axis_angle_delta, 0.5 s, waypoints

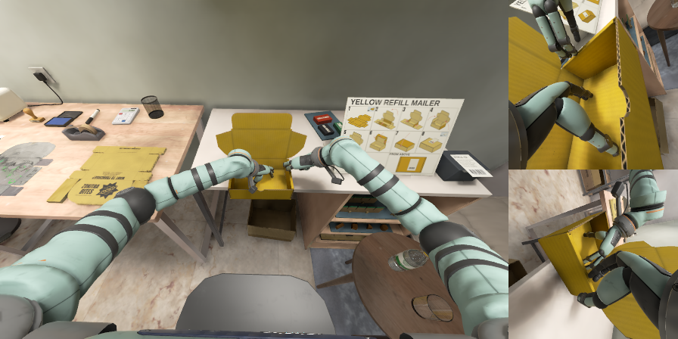R 520 -141 82, 47 1 -88, -1 100 0, 32, tips 13 16 104, 16 60 105, 4 62 105. L 509 -19 11, 7 3 -100, -62 79 -2, 81, tips 12 11 103, 18 -90 104, 4 -96 104. Base. Head 1 47. Camera 99 2 574, 64 2 -77, 2 -100 0

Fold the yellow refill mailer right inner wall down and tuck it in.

right position: 0.1 -0.2 -1.8; rotation: -0.84 0.53 -0.09 0.9; gripper: 3.3; thumb: 0.0 0.0 0.0; index: 0.2 0.3 0.1; middle: 0.0 0.0 0.0
left position: -0.1 0.1 -0.9; rotation: 0.60 0.80 0.04 1.1; gripper: 7.7; thumb: 0.3 -0.3 0.1; index: 0.0 0.0 0.0; middle: 0.0 1.2 0.2
base: 0.0 0.0 0.0
